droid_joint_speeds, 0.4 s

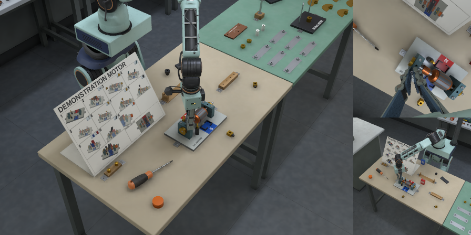R joints -15 60 -49 90 53 56 80, 559 -155 88, 0 0 -100, -75 66 0, 8. Torso joints 413. Base. Camera 1245 -1118 1301, -44 56 -71, 79 62 0

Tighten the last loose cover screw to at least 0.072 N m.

[-0.12, 0.13, -0.23, -0.01, 0.20, 0.15, 1.37, 1.00, -0.001, 0.000, 0.000, 0.000]
